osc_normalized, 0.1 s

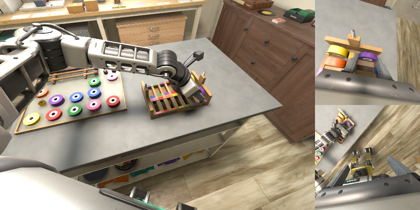R 302 -159 474, 0 0 -100, 0 -100 0, 110. L 498 -33 54, 36 -56 -74, -84 -54 0, 51. Base. Head 16 52. Camera 112 21 429, 59 17 -79, 27 -96 0

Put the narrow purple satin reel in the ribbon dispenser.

[0.000, 0.000, 0.000, 0.000, 0.000, 0.000, -1.00, -0.002, 0.003, -0.010, 0.000, 0.000, 0.000, 0.18, 0.000, 0.000, 0.000, 0.000, 0.000]
